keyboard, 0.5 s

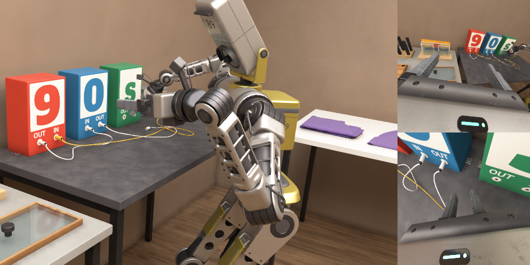R -246 486 1885, -64 77 -6, -11 0 99, 30. L -106 227 981, -73 16 66, 67 2 74, 110. Base. Camera 580, 2 28 96, 100 -9 0

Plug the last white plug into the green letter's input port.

R> d46 w53 q20
